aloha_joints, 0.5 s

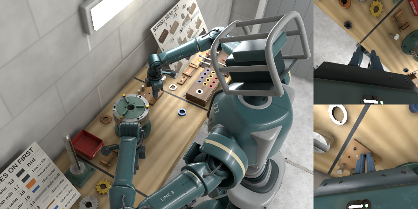R joints 78 36 -98 82 -99 74 -2, 515 -198 31, 1 0 -100, -77 64 -1, 7. L joints 118 73 -115 136 -83 86 92, 313 270 199, 0 0 -100, 52 -85 0, 30. Torso joints 387. Base. Camera -70 725 1219, 35 -55 -76, -85 -53 0
[2.058, 1.279, -1.998, 2.370, -1.450, 1.502, 1.609, 0.27, 1.356, 0.632, -1.703, 1.432, -1.720, 1.289, -0.040, 0.07, 0.387, 0.000, 0.000, 0.000]

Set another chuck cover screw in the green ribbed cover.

[2.057, 1.280, -1.999, 2.369, -1.450, 1.501, 1.608, 0.27, 1.409, 0.645, -1.683, 1.478, -1.691, 1.349, -0.081, 0.00, 0.387, 0.000, 0.000, 0.000]
